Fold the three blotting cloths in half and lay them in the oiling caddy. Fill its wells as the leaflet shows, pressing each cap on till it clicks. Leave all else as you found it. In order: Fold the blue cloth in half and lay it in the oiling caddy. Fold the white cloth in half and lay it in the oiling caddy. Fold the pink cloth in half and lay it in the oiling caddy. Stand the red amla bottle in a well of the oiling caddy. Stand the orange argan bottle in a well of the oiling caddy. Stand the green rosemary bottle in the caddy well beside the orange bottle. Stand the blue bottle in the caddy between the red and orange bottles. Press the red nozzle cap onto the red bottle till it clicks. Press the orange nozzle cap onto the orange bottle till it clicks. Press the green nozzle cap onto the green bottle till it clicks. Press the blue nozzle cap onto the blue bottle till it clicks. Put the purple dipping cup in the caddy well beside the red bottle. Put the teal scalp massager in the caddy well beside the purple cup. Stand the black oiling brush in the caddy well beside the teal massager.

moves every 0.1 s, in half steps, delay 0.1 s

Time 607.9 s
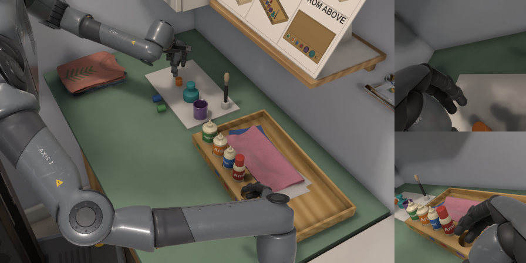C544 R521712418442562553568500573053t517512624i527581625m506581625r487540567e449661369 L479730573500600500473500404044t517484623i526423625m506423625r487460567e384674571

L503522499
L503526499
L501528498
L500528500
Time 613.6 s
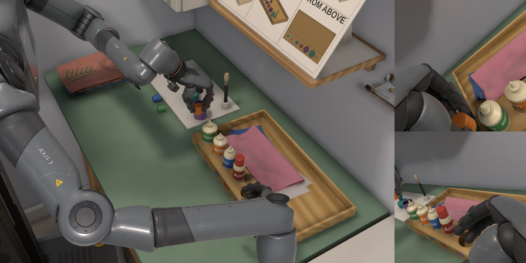C544 R521712418442562553568500573053t517512624i527581625m506581625r487540567e449661369 L497710497499600499408498461014t517471623i525440625m506440624r486457556e412674556

L549500444498522499500
L545502454498518499500
L537504463498514499500
L528506475498510499500
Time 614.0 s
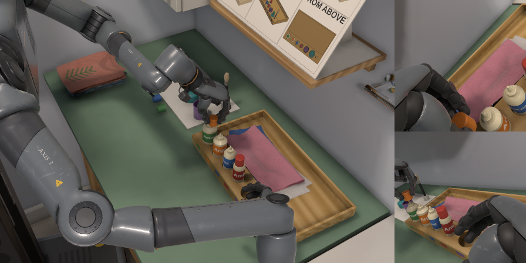C544 R521712418442562553568500573053t517512624i527581625m506581625r487540567e449661369 L508710485498600499403498476014t517471623i525440625m506440624r486457556e422671548

L521512485
L512512492
L505506498
hold
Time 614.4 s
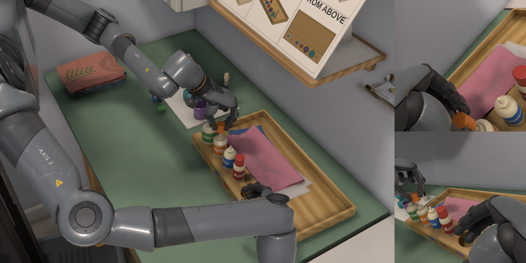C544 R521712418442562553568500573053t517512624i527581625m506581625r487540567e449661369 L512712482498600498402498479014t517471623i525440625m506440624r486457556e425671544

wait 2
L500502500
L500502500498500499500
L500504500497500501500
L500506500497500501500
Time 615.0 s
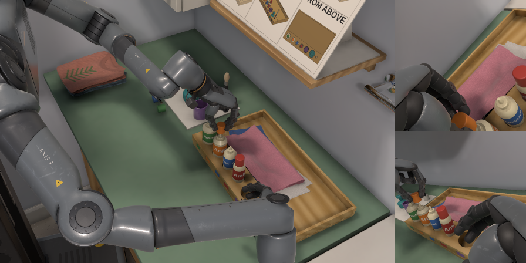C544 R521712418442562553568500573053t517512624i527581625m506581625r487540567e449661369 L512712482498600498402498479014t517471623i525440625m506440624r486457556e425671544

L500508500497500501500
L500510500
L500510500
L500510500
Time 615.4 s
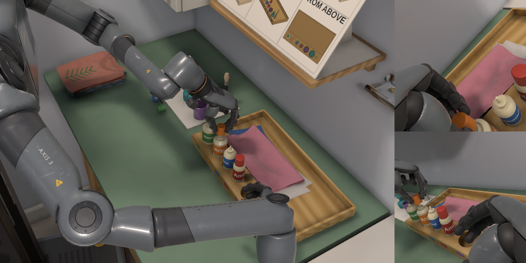C544 R521712418442562553568500573053t517512624i527581625m506581625r487540567e449661369 L512714482498600496402497479014t517471623i525440625m506440624r486457556e425671544

L500508500
L498508499
L498510499
L499510502
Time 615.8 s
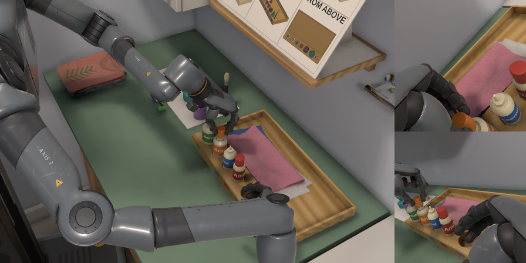C544 R521712418442562553568500573053t517512624i527581625m506581625r487540567e449661369 L512716481498600496402497479014t517471623i525440625m506440624r486457556e424672543

L499510502
L499510502
L500510500
L500510500
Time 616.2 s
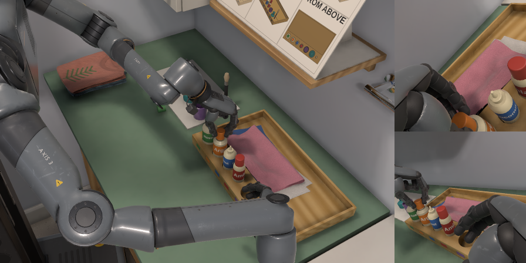C544 R521712418442562553568500573053t517512624i527581625m506581625r487540567e449661369 L512719482498600496402497479014t517471623i525440625m506440624r486457556e424672543

L500510500
L499510502
L499512502
hold
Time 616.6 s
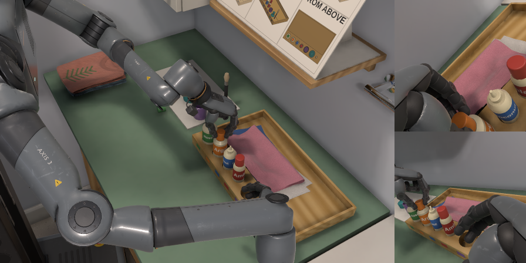C544 R521712418442562553568500573053t517512624i527581625m506581625r487540567e449661369 L512719481498600496402497479014t517471623i525440625m506440624r486457556e424673543

L499512502
L499512502
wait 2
L499508502
L499502502
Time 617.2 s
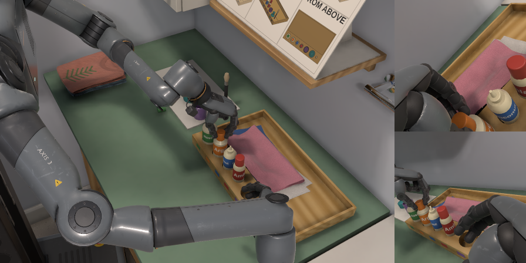C544 R521712418442562553568500573053t517512624i527581625m506581625r487540567e449661369 L512719481498600496402498479014t517471623i525441625m506440624r486457556e424673543

L499500502
L499496502e505494504
L498494499
L500492500
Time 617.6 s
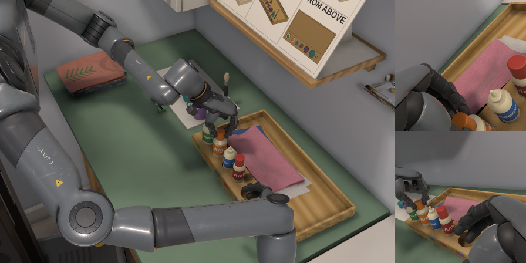C544 R521712418442562553568500573053t517512624i527581625m506581625r487540567e449661369 L512719482498600496402497479015t517471623i525440625m506440624r486457556e424672543

hold
hold
hold
L500502500
L498506499
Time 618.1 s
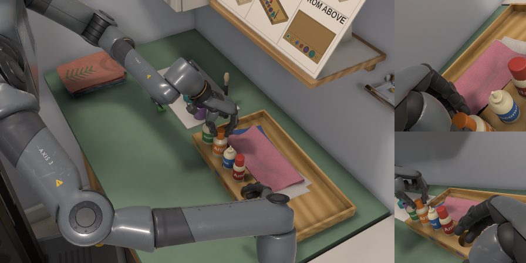C544 R521712418442562553568500573053t517512624i527581625m506581625r487540567e449661369 L512718482498600496402497479014t517471623i525440625m506440624r486457556e424672543

L498506499
L500504500
hold
hold
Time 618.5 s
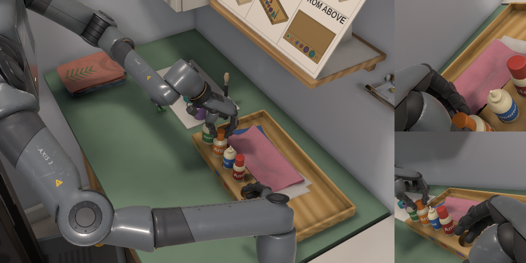C544 R521712418442562553568500573053t517512624i527581625m506581625r487540567e449661369 L512719481498600496402497479014t517471623i525441625m506440624r486457556e424672543

Lt502481494i499510496m500509496
L500500500t501494499i500504499m500503499
Lt500501500i500499500m500499500
Lt500501500i500499500
L499498502t500501500i500498500m500498500
L499496502t500501500i500498500m500497500
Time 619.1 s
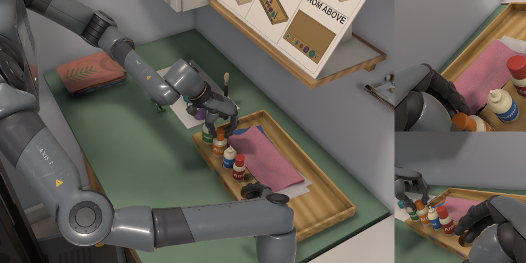C544 R521712418442562553568500573053t517512624i527581625m506581625r487540567e449661369 L512719481498600496402497479018t516474623i525439625m506439624r486457556e424672543

L500492500t500505500i501493500m500492500r500501502
L500486500t500510500i501486500m500487500r500502506
L497472503499496497500t500508500i501489500m500490500r500503506
L490460509500492496500m500495500r500502507
